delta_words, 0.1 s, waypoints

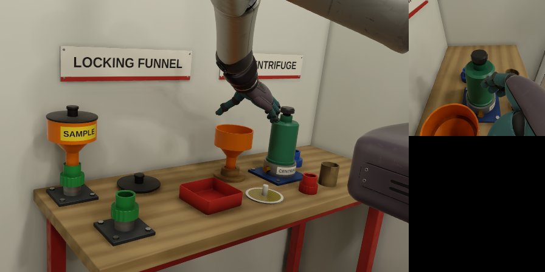R 121 214 1049, -23 79 57, 93 1 37, 96, tips 15 -23 117, 21 117 118, 4 118 119, -12 118 115, -28 115 94. Base. Camera 408, 2 26 97, 100 -9 0

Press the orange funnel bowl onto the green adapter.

R left 7 down 26 away 19 tipaway 0t500499500i500500500m500500500r500500500l500500500 B500500500
